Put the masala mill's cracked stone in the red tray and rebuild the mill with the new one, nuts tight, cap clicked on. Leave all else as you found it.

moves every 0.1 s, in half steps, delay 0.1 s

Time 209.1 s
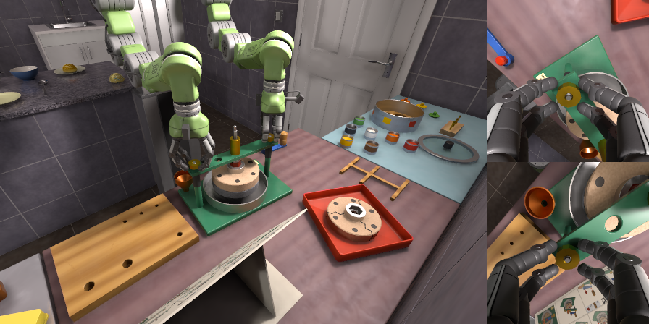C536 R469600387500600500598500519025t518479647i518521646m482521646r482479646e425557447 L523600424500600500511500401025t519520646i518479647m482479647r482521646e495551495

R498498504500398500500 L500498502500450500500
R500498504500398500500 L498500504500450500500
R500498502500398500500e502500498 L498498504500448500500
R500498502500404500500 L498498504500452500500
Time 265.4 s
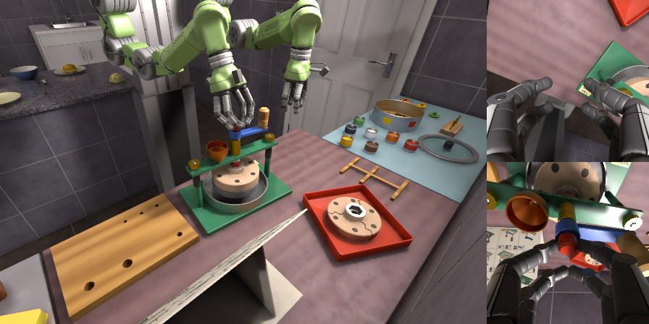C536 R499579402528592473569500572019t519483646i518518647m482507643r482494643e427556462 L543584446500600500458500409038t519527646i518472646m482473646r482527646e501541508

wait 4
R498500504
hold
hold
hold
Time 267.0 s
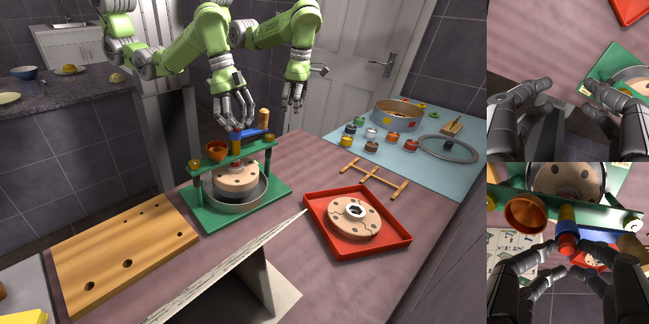C536 R499580402528592473569500572026t519479647i518521647m482510643r482490643e427556463 L543584446500600500458500409038t519527646i518472646m482473646r482527646e501541508

Ri500503500m500512503r500488503
hold
Rm500504501r500496501
R498496500m500502500r500498500
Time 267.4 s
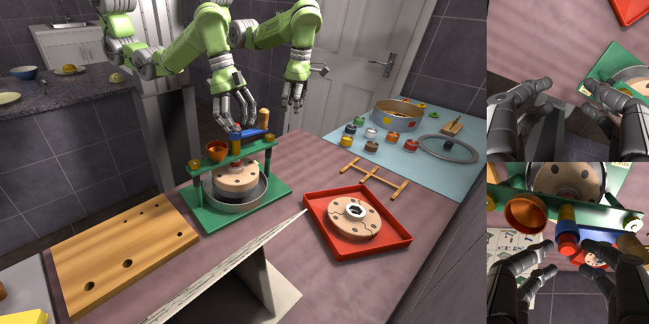C536 R499580402528592473569500572033t519475647i518525647m482523647r482477647e427556463 L543584446500600500458500409038t519527646i518472646m482473646r482527646e501541508

hold
R498498502r500499500
hold
hold
R498480502t500495500i500505500m500506500r500494500
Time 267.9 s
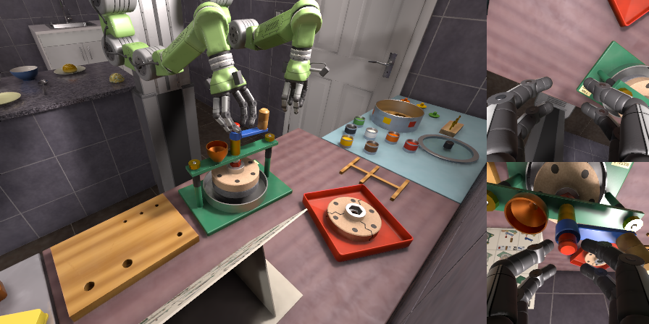C536 R499579402528592473569500572033t519475647i518525647m482524646r482476647e427556462 L543584446500600500458500409038t519527646i518472646m482473646r482527646e501541508

R496460500t500489500i500511500m500511500r500489500
R488452495t500488500i500513500m500513500r500487500
R475456490
R459466483
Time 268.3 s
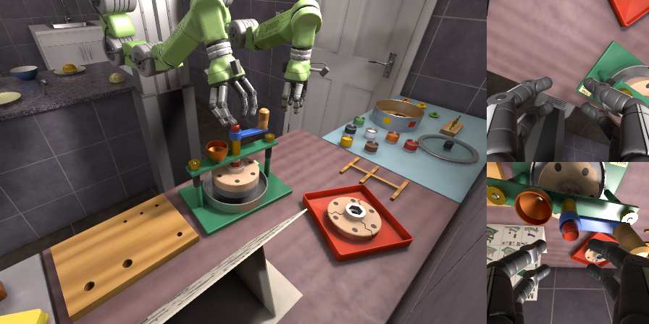C536 R497571401528592473569500572057t519464647i518536647m482536647r482464647e427551461 L543584446500600500458500409038t519527646i518472646m482473646r482527646e501541508

R444478475
R432494468
R424508465
R419518461
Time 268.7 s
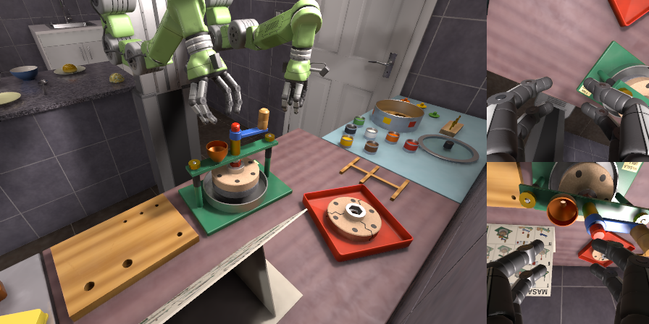C536 R483569394528592473569500572060t519463647i518538647m482538646r482462647e421551460 L543584446500600500458500409038t519527646i518472646m482473646r482527646e501541508

R417526459
R419534461
R424536465
R440532472
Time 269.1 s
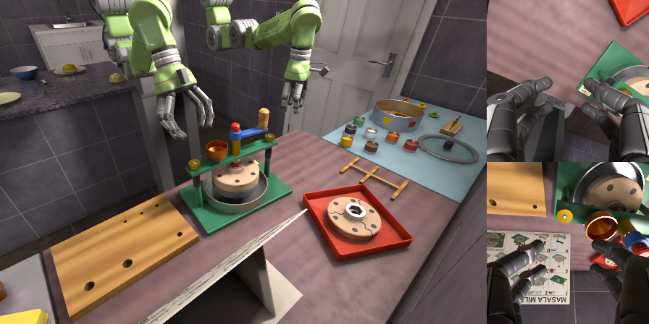C536 R466576385528592474569500572060t519463647i518538647m482538646r482462647e413556460 L543584446500600500458500409038t519527646i518472646m482473646r482527646e501541508

R457524481
R477512491
hold
hold
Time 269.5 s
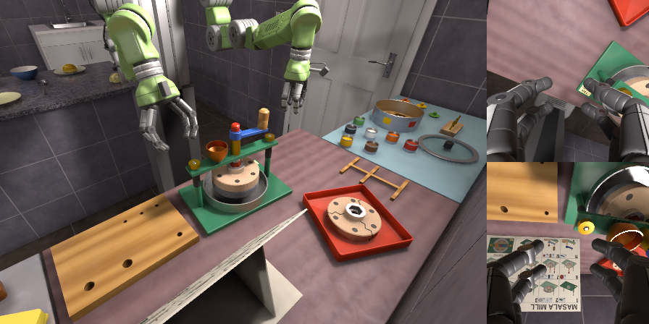C536 R460579382528592473569500572060t519463647i518538647m482538646r482462647e411558460 L543584446500600500458500409038t519527646i518472646m482473646r482527646e501541508

R500498504
hold
hold
hold
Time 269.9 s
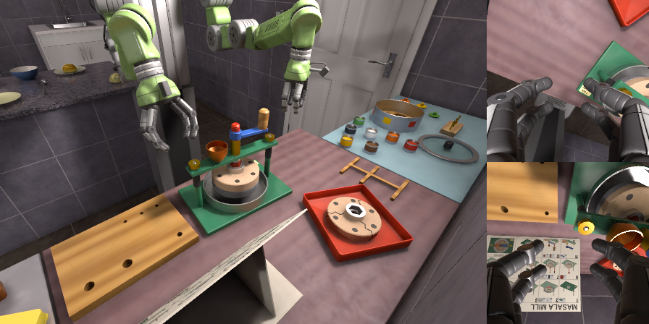C536 R460579382528592473569500572060t519463647i518538647m482538646r482462647e411558460 L543584446500600500458500409038t519527646i518472646m482473646r482527646e501541508

hold
hold
hold
hold
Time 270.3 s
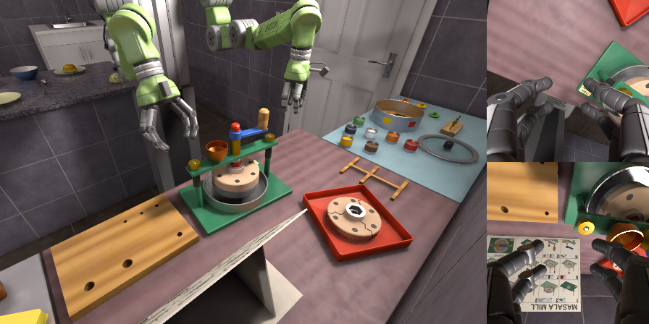C536 R460579382528592473569500572060t519463647i518538647m482538646r482462647e411558460 L543584446500600500458500409038t519527646i518472646m482473646r482527646e501541508

hold
hold
hold
hold
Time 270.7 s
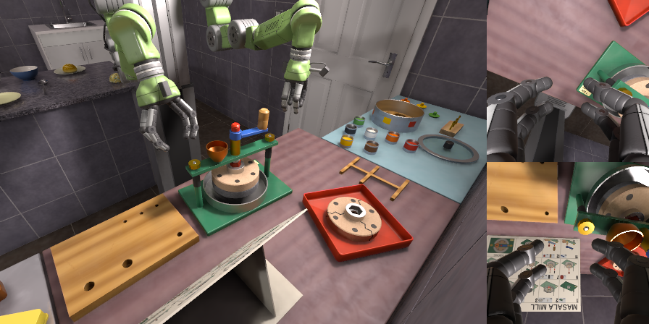C536 R460579382528592473569500572060t519463647i518538647m482538646r482462647e411558460 L543584446500600500458500409038t519527646i518472646m482473646r482527646e501541508

done
